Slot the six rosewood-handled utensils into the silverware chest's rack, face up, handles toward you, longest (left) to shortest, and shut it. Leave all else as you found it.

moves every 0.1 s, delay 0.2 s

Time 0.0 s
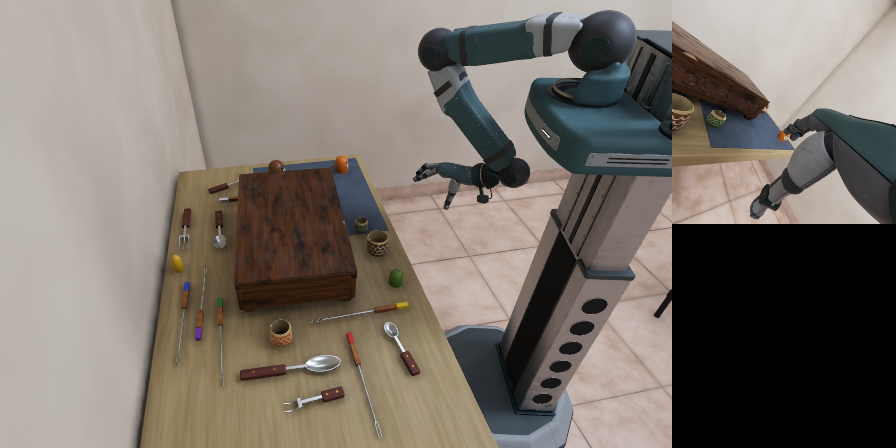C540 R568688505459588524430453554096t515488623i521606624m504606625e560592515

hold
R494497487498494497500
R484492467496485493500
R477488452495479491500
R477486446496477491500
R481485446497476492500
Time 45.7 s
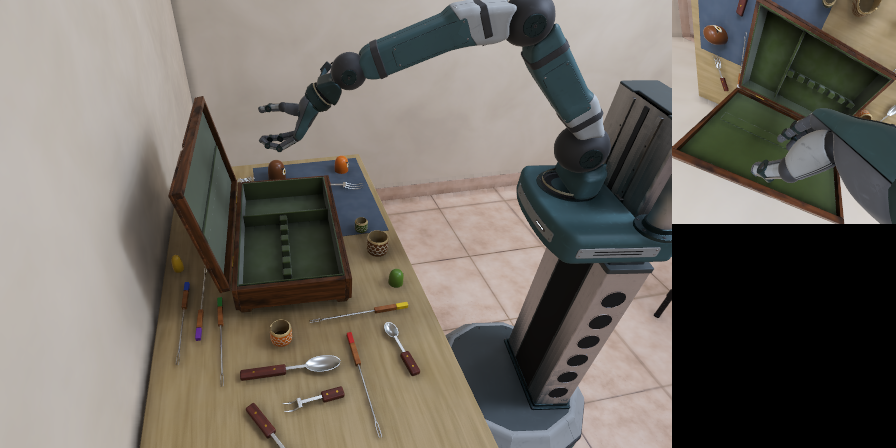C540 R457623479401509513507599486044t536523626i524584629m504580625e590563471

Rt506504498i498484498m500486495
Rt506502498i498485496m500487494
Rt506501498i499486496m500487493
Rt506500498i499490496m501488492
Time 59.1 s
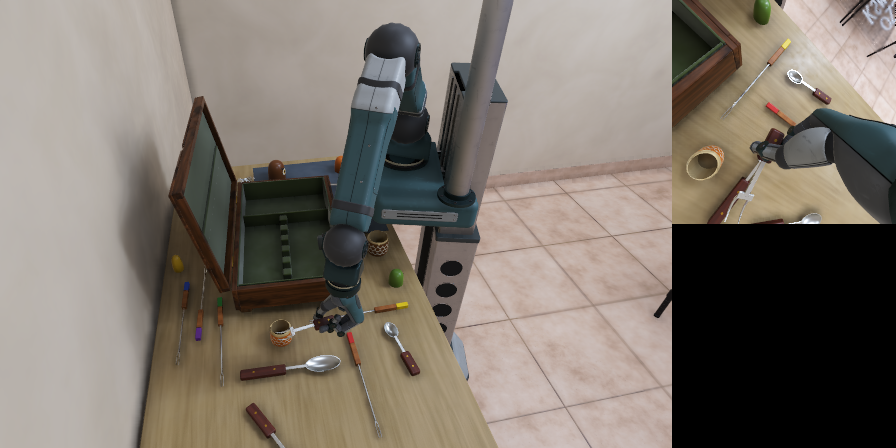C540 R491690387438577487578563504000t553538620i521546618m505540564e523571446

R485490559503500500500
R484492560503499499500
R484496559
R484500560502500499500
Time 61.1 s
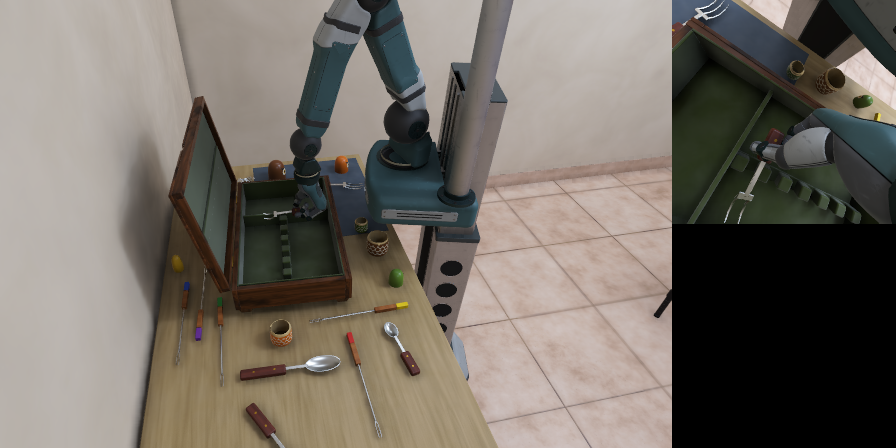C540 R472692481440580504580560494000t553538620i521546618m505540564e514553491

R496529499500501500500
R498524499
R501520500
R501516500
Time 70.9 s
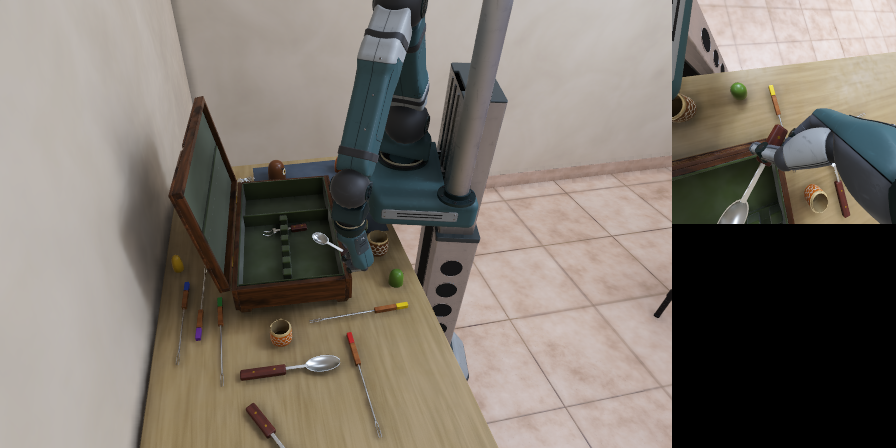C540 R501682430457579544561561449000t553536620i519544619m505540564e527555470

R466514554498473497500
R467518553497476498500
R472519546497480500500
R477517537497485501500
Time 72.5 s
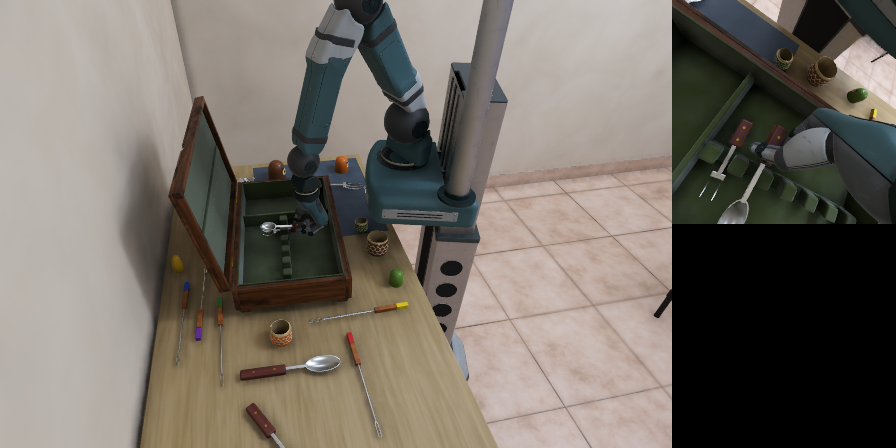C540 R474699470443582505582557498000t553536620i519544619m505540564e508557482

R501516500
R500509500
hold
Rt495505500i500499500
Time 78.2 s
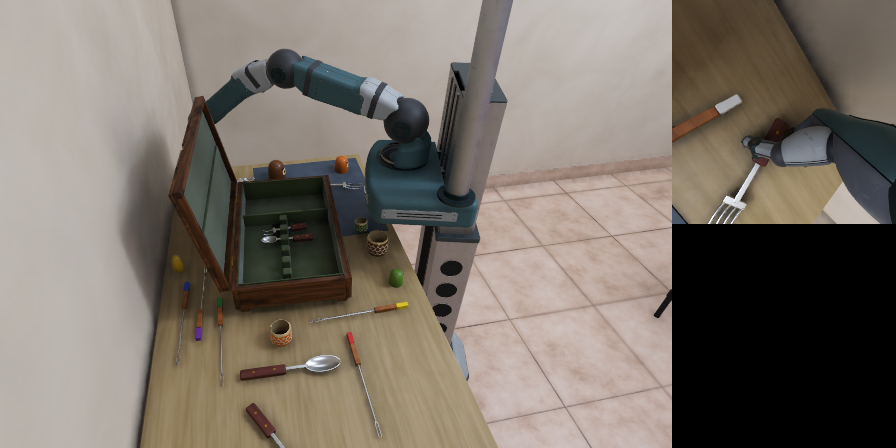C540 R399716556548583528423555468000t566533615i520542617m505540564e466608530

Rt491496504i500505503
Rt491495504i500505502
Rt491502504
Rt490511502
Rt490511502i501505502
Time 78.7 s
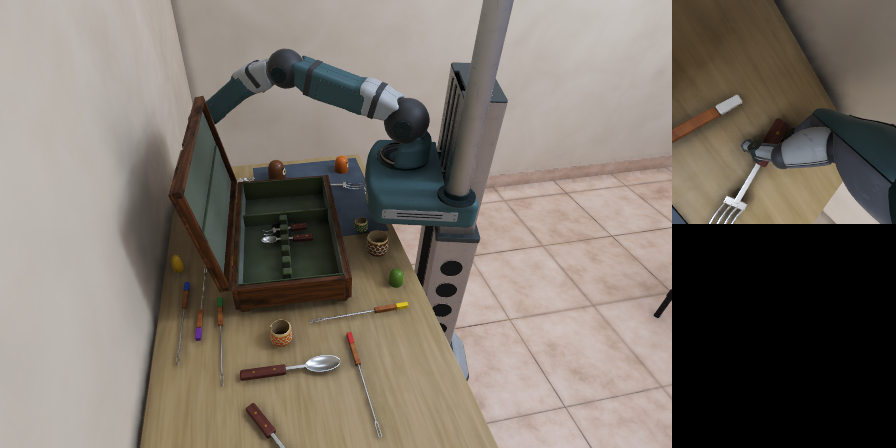C540 R400716556547583528423555468000t561529618i520542617m505540564e466608530

Rt490511501
Rt490511500
Rt490511500i501504502
Ri501503501
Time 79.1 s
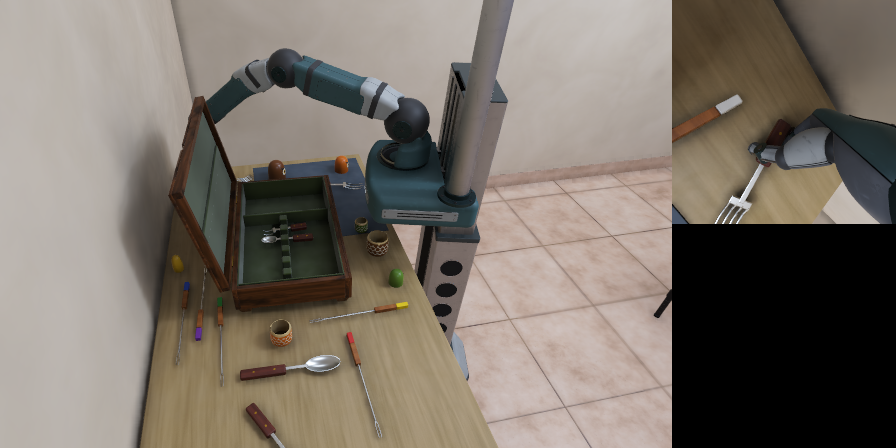C540 R400716556547583528423555468000t554535620i520544618m505540564e466608530

hold
Rt492509500
hold
hold
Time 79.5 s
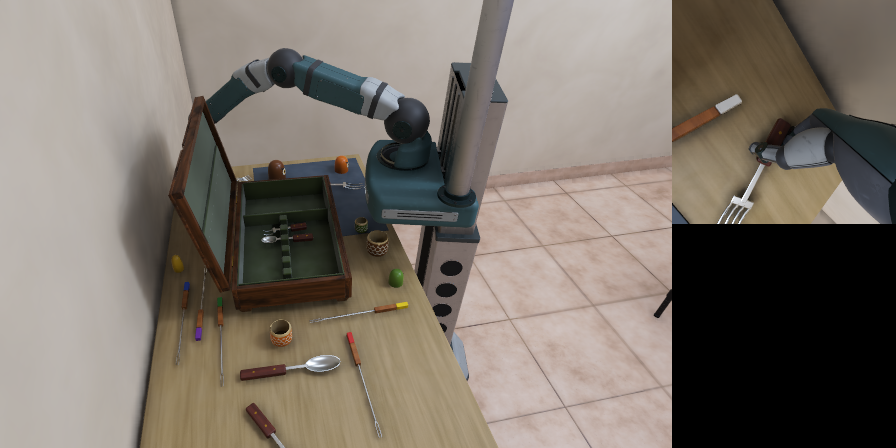C540 R400716556547584528423555468000t553536620i521545618m505540564e466608530

R501492500
R501480500
R500467500i500498499
R500462500i499494497
R500474500
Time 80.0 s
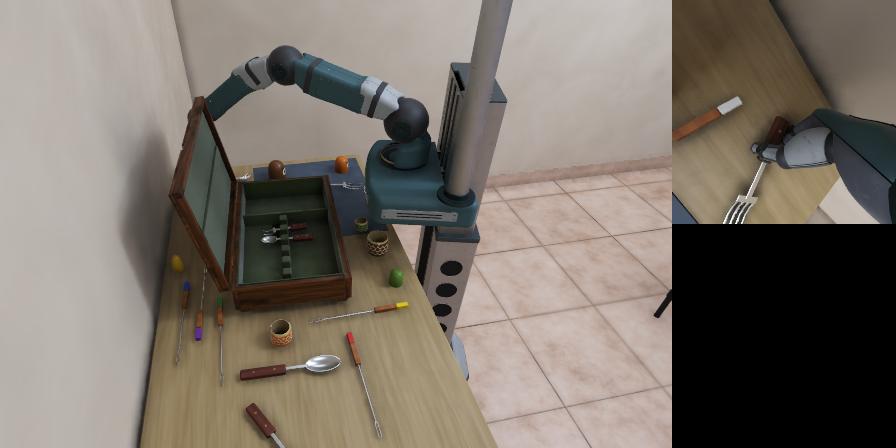C540 R400712556547583528423555468000t552538621i522550620m505540564e466605529

R500490500t494508500
hold
Ri499493496
R504498501500499500500
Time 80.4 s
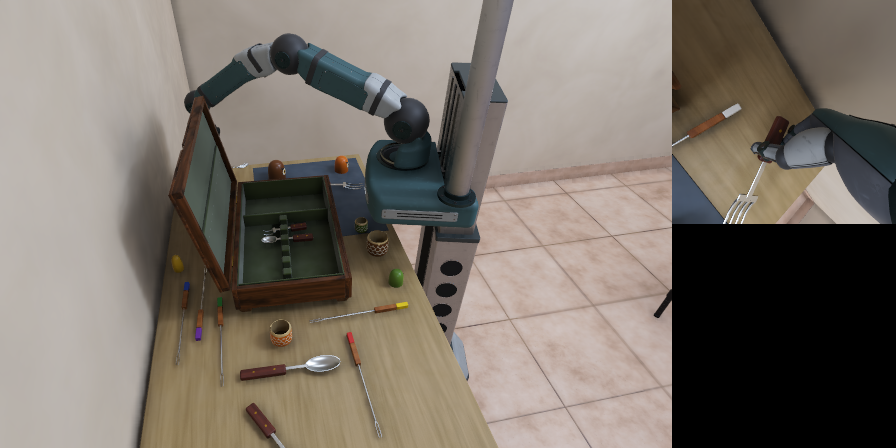C540 R400702556547583528423555468000t551538621i521550620m505540564e469599528

R522488502501493500500
R542476502501486500500
R552469498502482499500
R553470492502479499500
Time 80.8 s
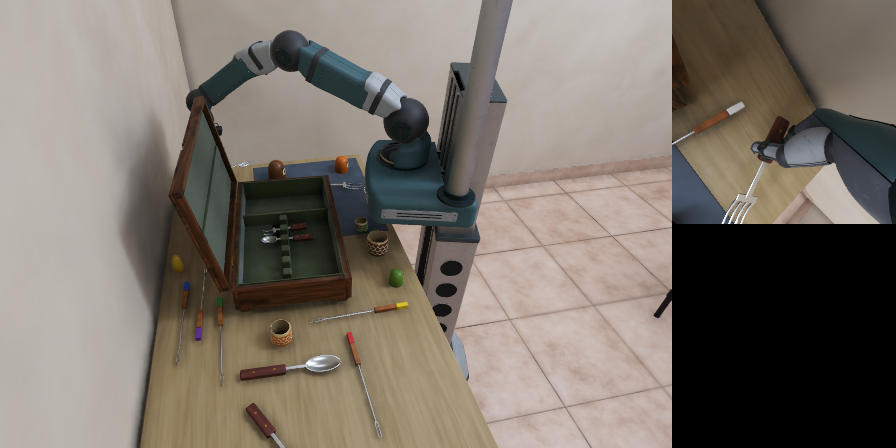C540 R403700556546583530424555465000t552538621i521550620m505540564e471594528

R551473483502474498500
R550475474501470496500
R547479465501467496500
R543483458501465496500
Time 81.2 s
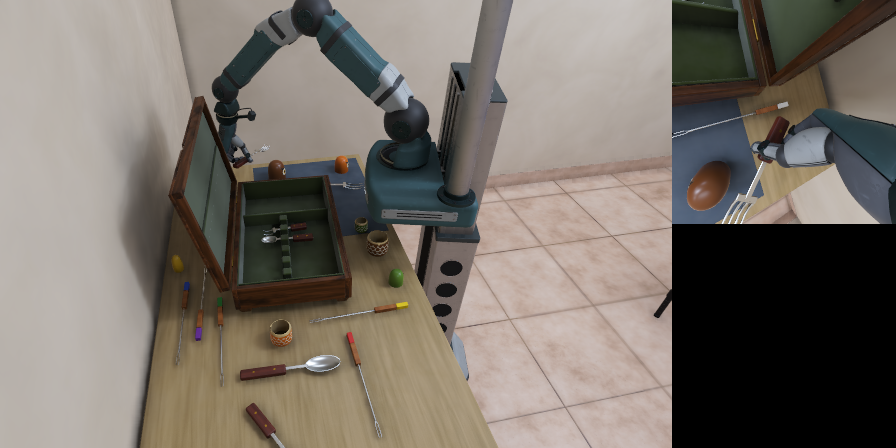C540 R425688554534582546439557445000t552538621i521550620m505540564e486572524

R539488452501463495500
R535491448500462495500
R531495445500462496500
R529499444500462497500
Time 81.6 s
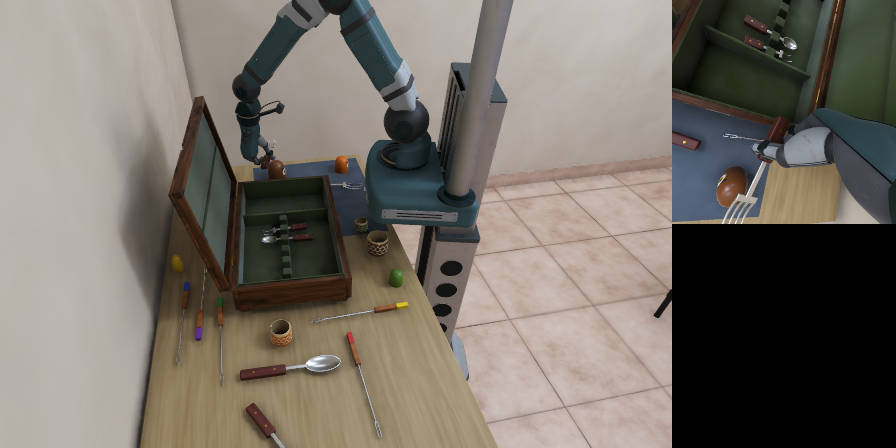C540 R442680537510580559476560424000t552538621i521550620m505540564e501558513

R526502444500462497500
R525505444500462497500
R523508444500463498500
R522509444500463499500
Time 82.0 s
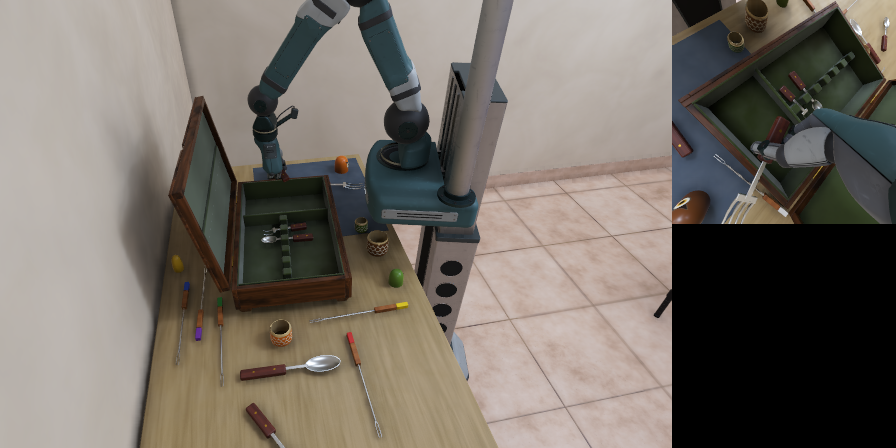C540 R454679514480579557523561424000t552538621i521550620m505540564e512553503

R522511445500464499500
R522514446500466500500
R522517446500467501500
R521518448499469502500
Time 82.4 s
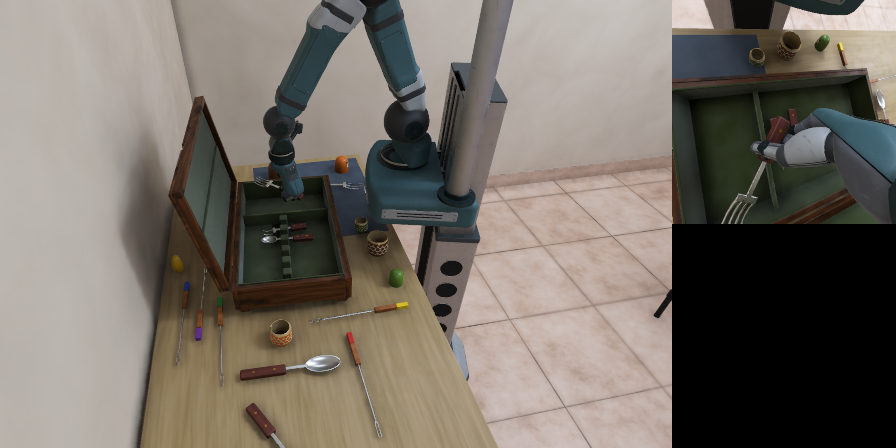C540 R462683489455580540560560447000t552538621i521550620m505540564e516551495

R519517454499473502500
R517515462499478502500
R512511473499485501500
R507507483499492501500
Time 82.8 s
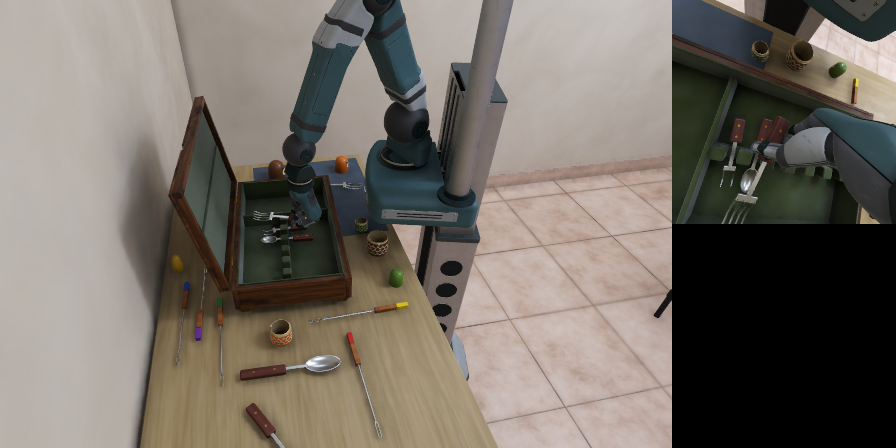C540 R470690467440579515576562477000t552538621i521550620m505540564e515553485

R503503492
R501501498500499500500
hold
hold
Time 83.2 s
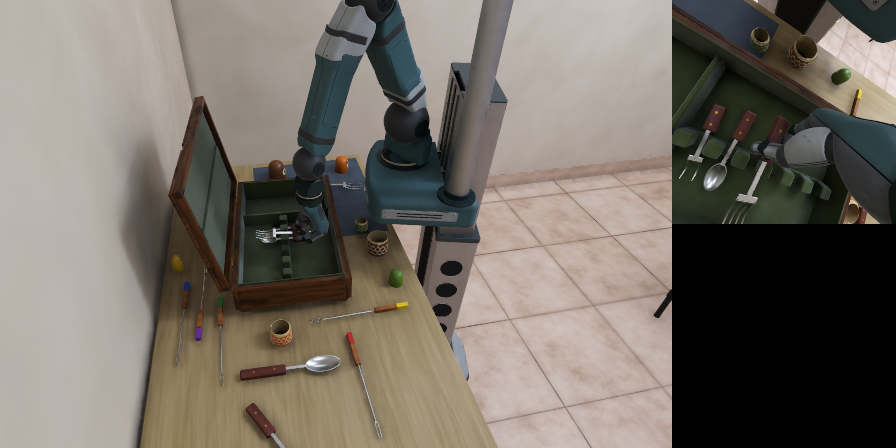C540 R474693459438578506577563488000t552538621i521550620m505540564e514555480

R501513501500498500500
R501525502500497500500
R500528501
R500524500
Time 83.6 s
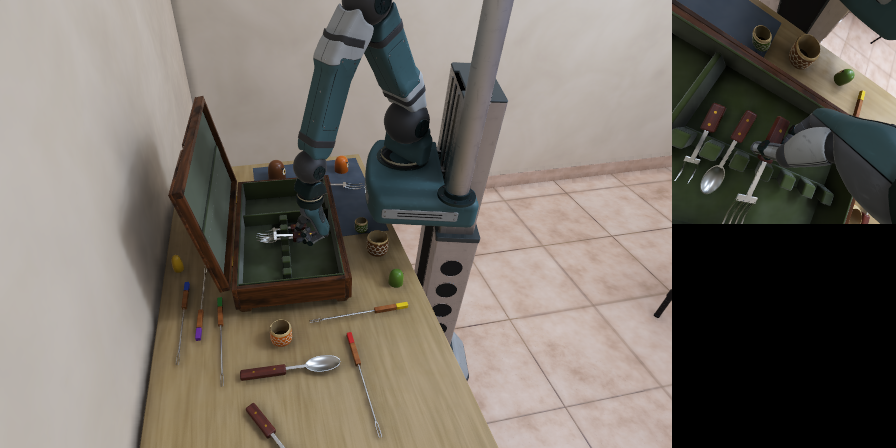C540 R474697459438578505577562490000t552538621i521550620m505540564e513556479

R501520501
R501515500
R500508500
R499504500i500498499
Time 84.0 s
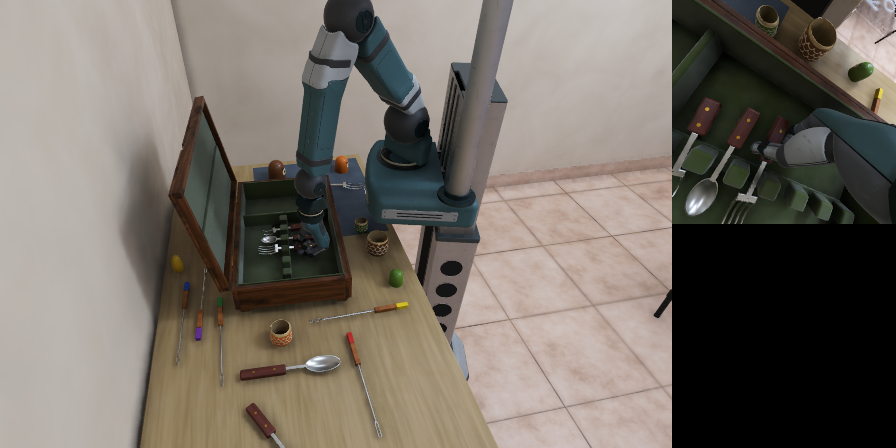C540 R474707460438578504578562490000t552538621i521549619m505540564e504562472

Rt494506500
hold
Rt505496498i500497499
Rt505498497
Rt504497498i499497499
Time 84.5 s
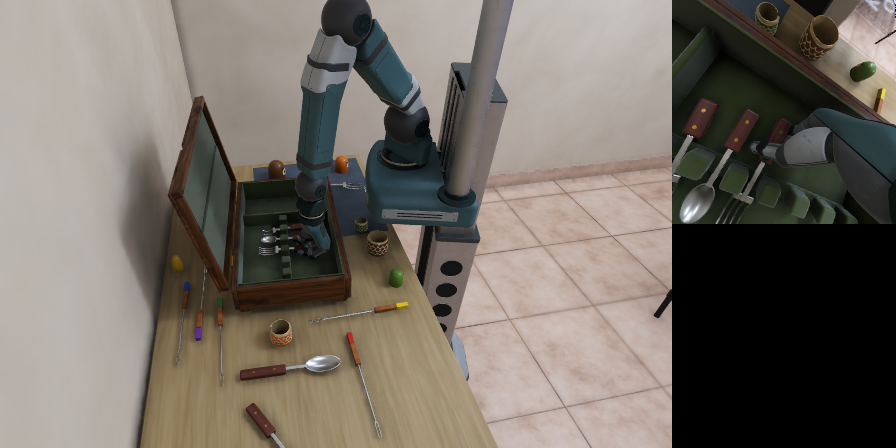C540 R475708460438578504578562490000t554537621i520544617m505540564e503564471

Rt503495499i499498499
Rt504499499i500499500
Rt502501499i500501501
Ri500503502
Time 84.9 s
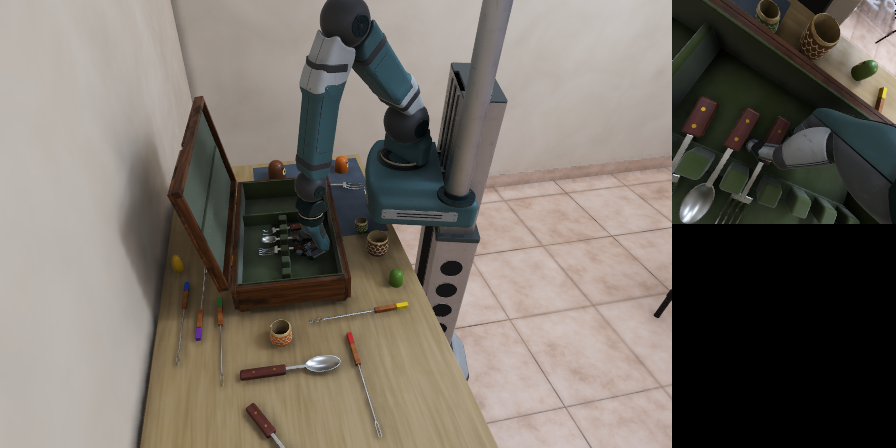C540 R474708460438578504578562490000t559534618i520540615m505540564e503564471

Rt501500499i500503502
Rt501499500i500503502
Rt501499500i500505503
Ri501506503
hold
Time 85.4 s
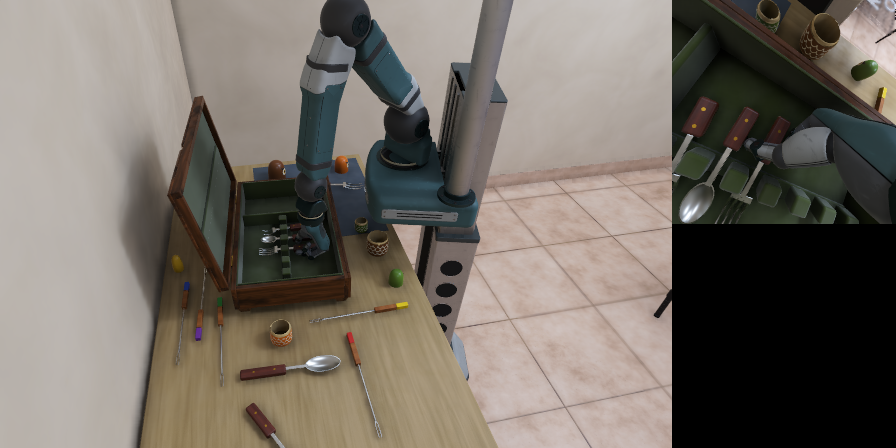C540 R474708460438578504577562490000t562533617i520542617m505540564e503564471

Ri501506503
Rt501499500i501506503
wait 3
Rt501499500
R500494499t503503498i500506503
R501479496500499500500
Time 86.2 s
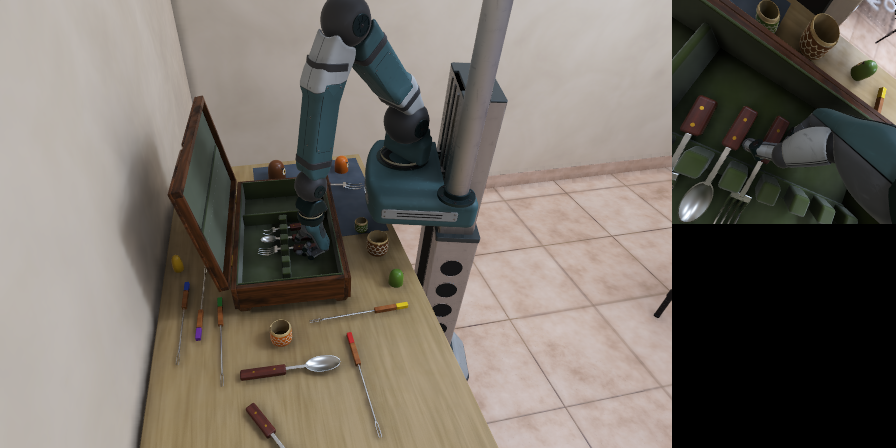C540 R474708459438578504578562490000t563532617i520543618m505540564e503564471

R501466492500502500500t502503498i500501501
R501461486499509500500i500496498
R500464479499519499500
R499471472500531498500t499500500i500496498
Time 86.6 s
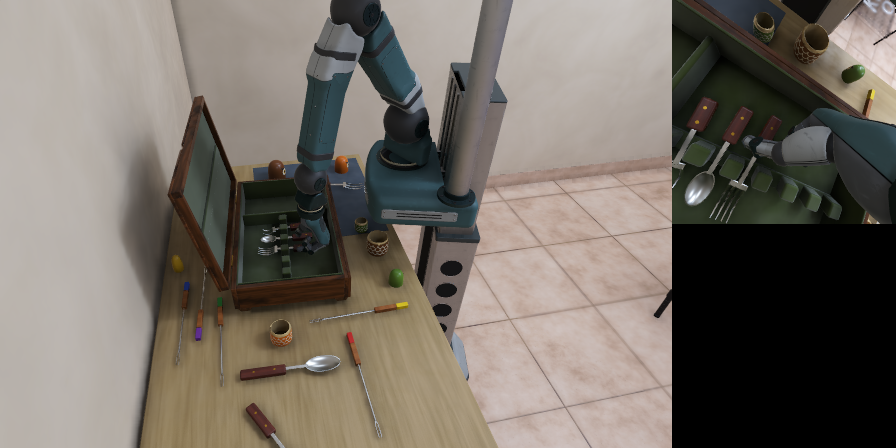C540 R474700458438578505578562490000t566534615i521548621m505540564e509559475

R499477466500539498500
R498483463500543498500
R498487461500545498500
R497491460500545498500
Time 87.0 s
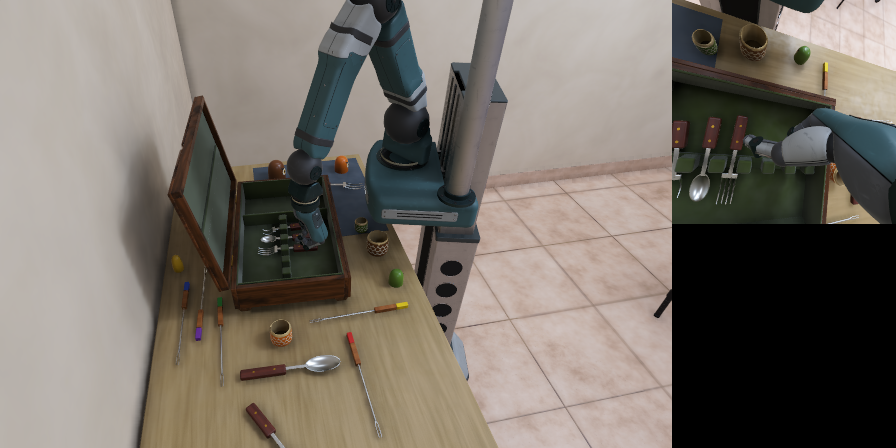C540 R475687447446579529568561459000t565535615i521544618m505540564e517555477

R496495459501545499500
R495499459501545499500
R495502458501545499500
R495505457501545500500
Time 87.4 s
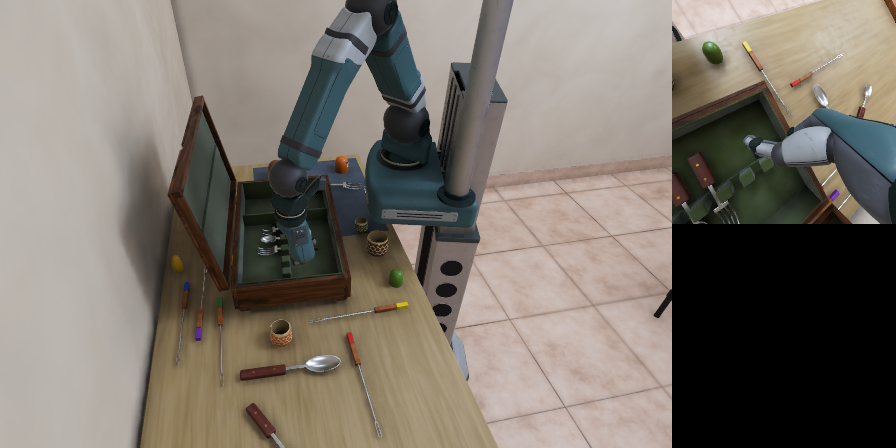C540 R474682431478580556530560426000t565535615i521543618m505540564e514559469

R495509457501545500500
R495512458501545500500
R495514458502545500500
R495515458502545501500
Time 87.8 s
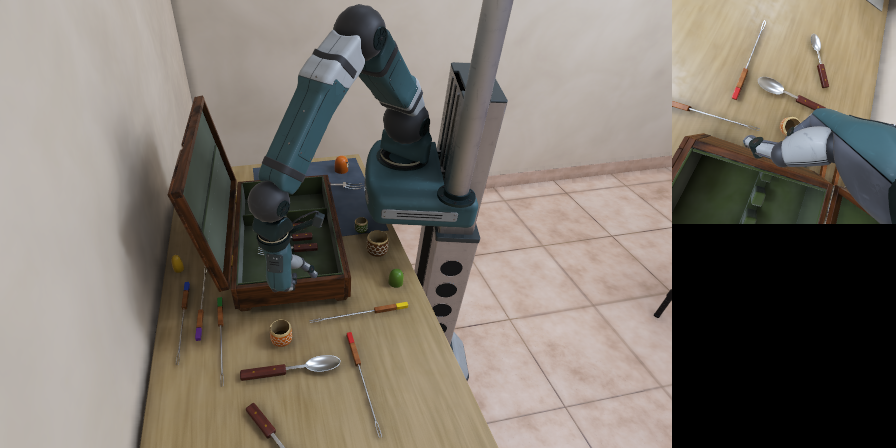C540 R474684413518578559478562425000t565535615i521543618m505540564e509568458

R496516459502545501500
R497517461502545502500
R497517463502545502500
R498516465502545502500
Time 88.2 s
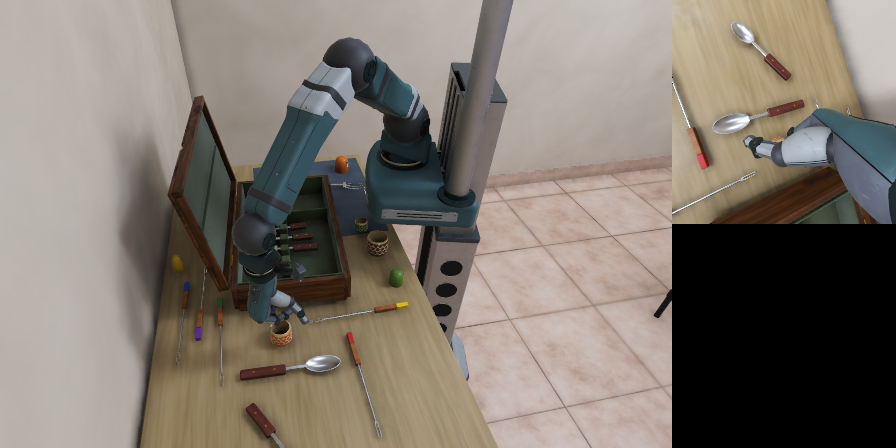C540 R473690394552577539437564457000t565535615i521543618m505540564e504580448

R499514467502545503500
R500512470502545503500
R502509473502545503500
R503507477502544503500
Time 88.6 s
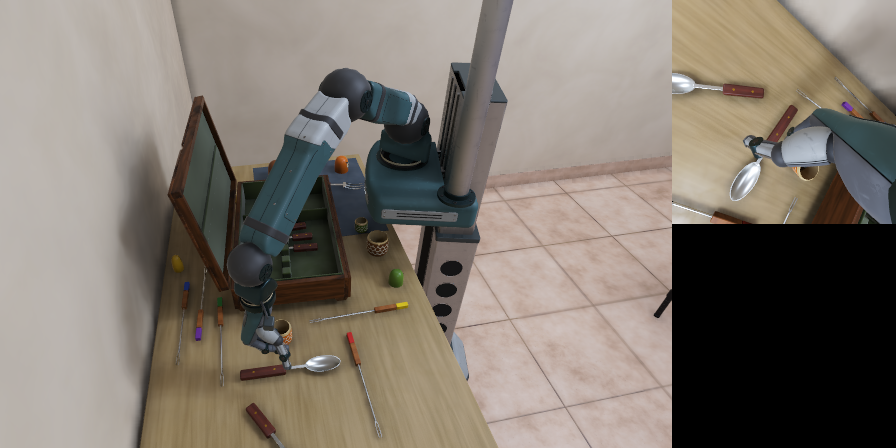C540 R472697377563577502423563508000t565535615i521543618m505540564e503590440

R503504480502542503500
R503502484502537503500
R503501488502529502500
R502500493501519501500
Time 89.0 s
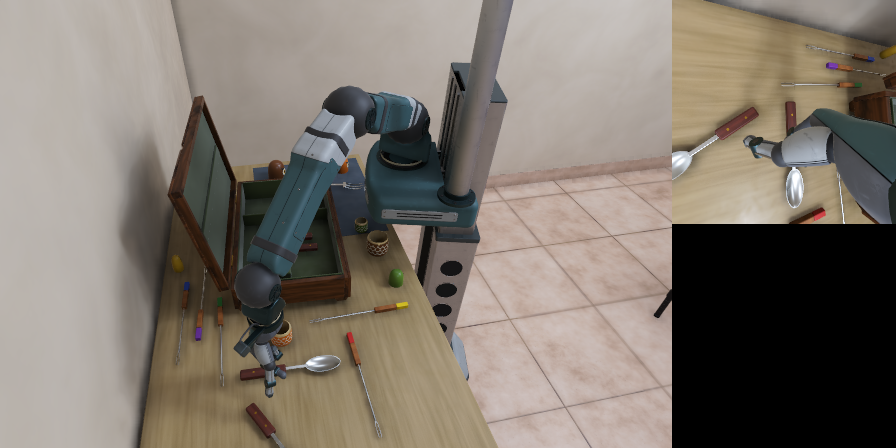C540 R473700365549580467441559555000t565535615i521543618m505540564e505596436

R501500497500510501500
hold
R500499500
R500499500500500500500
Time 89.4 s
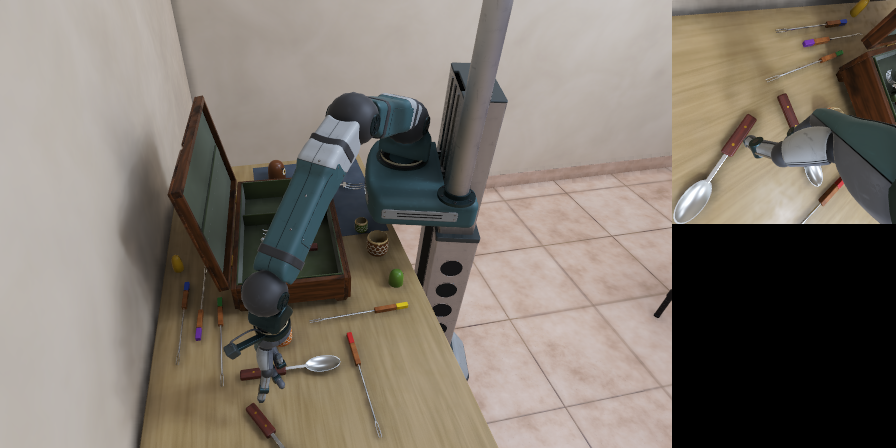C540 R473701361535582455460557572000t565535615i521543618m505540564e506598434

hold
R498506494t501498500
R495517482500499500500
R493526475
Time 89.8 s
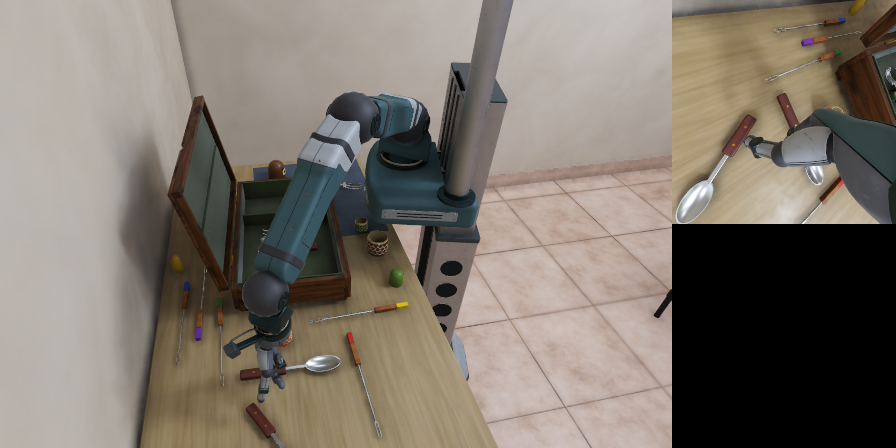C540 R473701361535582455460557572000t565535615i521543618m505540564e506598434

R494528477
R496525485t501499500
R498521493
R499515497
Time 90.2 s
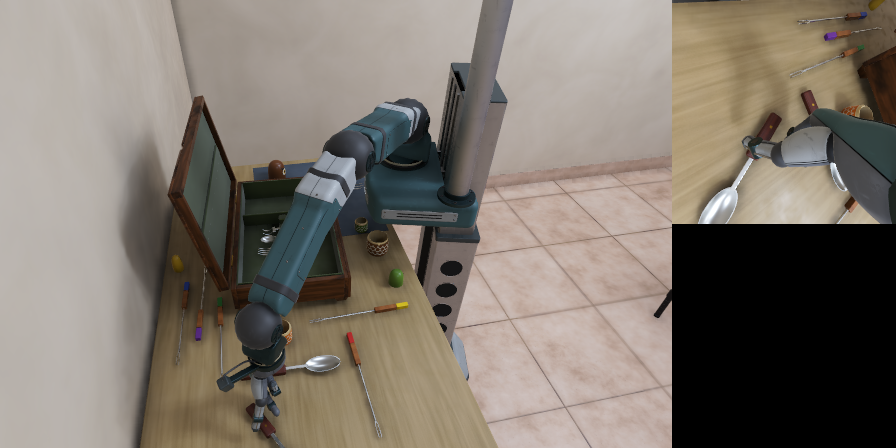C540 R471711352536582456460556572000t566533615i521543618m505540564e505614429

R499507499t501499500
hold
Ri500503501
Rt501499500i500504501
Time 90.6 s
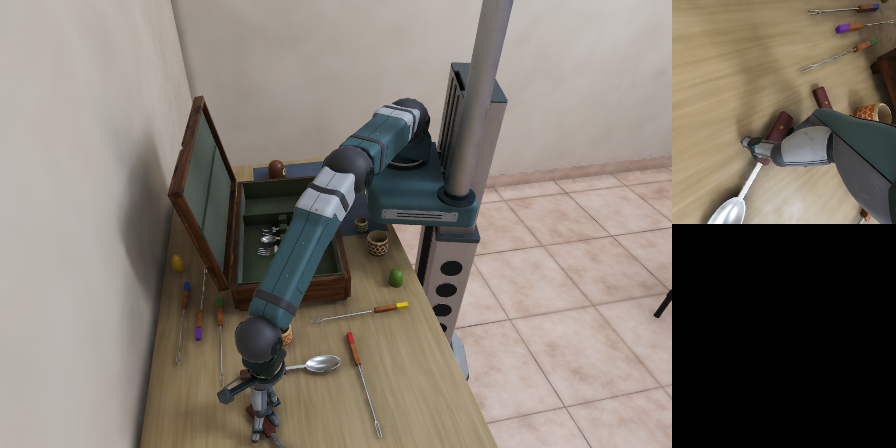C540 R470716350536582455459556572000t567532615i520541617m505540564e504622428

Rt491496503
Rt491495504i500505502
Rt490509503i500506503
Rt490510502
Rt490511502i500505503
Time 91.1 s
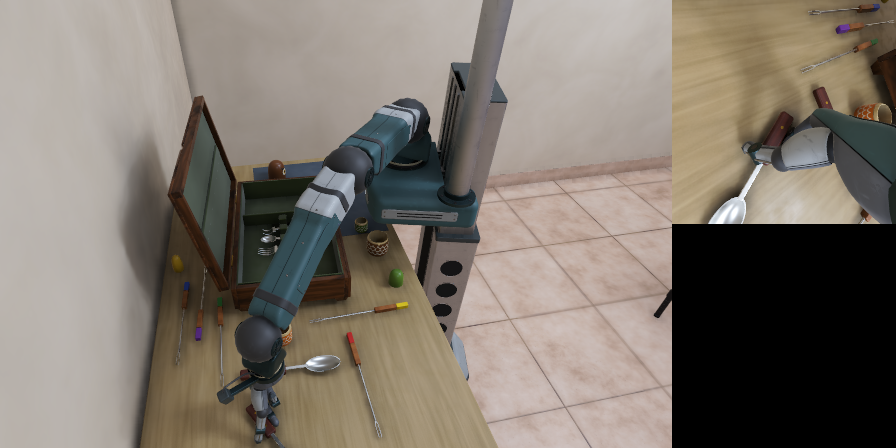C540 R470716350535582455459557572000t560528618i520542617m505540564e504622428

Rt490511501i501504503
Rt490511500
Rt490510500i501502502
hold
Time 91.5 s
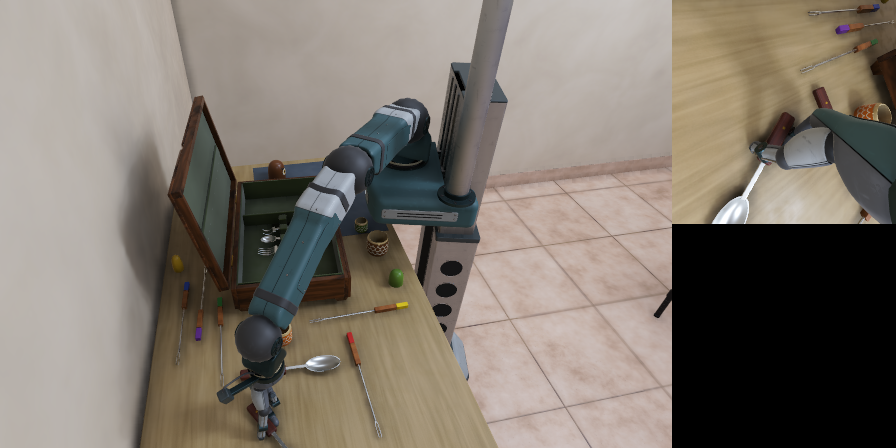C540 R470716350535582455459557572000t553537620i520544618m505540564e504622428

R500503501t492507500i500501500
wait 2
R500491501
R500479501
R500466501
